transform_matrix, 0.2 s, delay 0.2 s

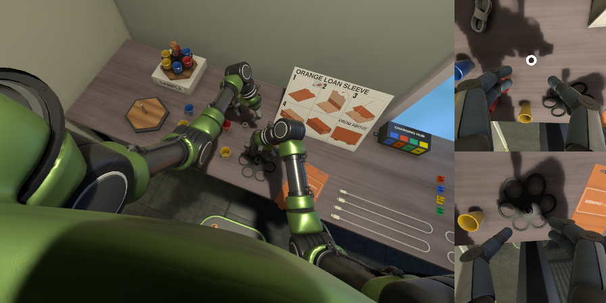R 448 8 957, 0 -6 -100, 2 -100 6, 57, tips 0 -38 146, 12 37 146, -12 37 146. L 618 118 931, 1 6 -100, -19 -98 -6, 57, tips 0 37 146, 12 -36 147, -12 -36 147. Base. Camera 90 20 1763, 37 13 -92, 34 -94 0
right matrix: 1.000 0.018 0.000 0.448 0.018 -0.998 -0.061 0.008 -0.001 0.061 -0.998 0.957; gripper: 0.057; thumb: 0.000 -0.038 0.146; index: 0.012 0.037 0.146; middle: -0.012 0.037 0.146
left matrix: 0.982 -0.190 0.006 0.618 -0.190 -0.980 0.060 0.118 -0.005 -0.060 -0.998 0.931; gripper: 0.057; thumb: 0.000 0.037 0.146; index: 0.012 -0.036 0.147; middle: -0.012 -0.036 0.147
base: 0.000 0.000 0.000

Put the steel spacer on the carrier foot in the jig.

right matrix: 1.000 0.018 0.000 0.448 0.018 -0.998 -0.061 0.008 -0.001 0.061 -0.998 0.917; gripper: 0.058; thumb: 0.000 -0.037 0.145
left matrix: 0.982 -0.190 0.007 0.618 -0.190 -0.980 0.060 0.118 -0.005 -0.060 -0.998 0.893; thumb: 0.000 0.038 0.146; index: 0.012 -0.037 0.147; middle: -0.012 -0.037 0.147
